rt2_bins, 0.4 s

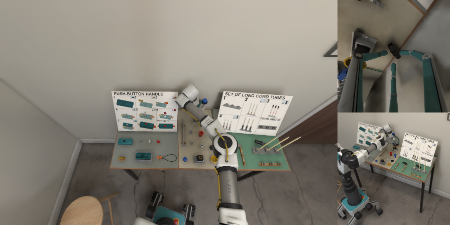R 821 38 44, 31 -15 -94, 92 30 25, 43, tips 0 -28 200, 24 14 200, -24 14 200. Base. Camera 147 19 1012, 51 17 -85, 32 -95 0

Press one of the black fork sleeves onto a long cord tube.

0 130 127 114 128 128 129 192 128 128 128 128 128 128 128 128 128 128 128 128
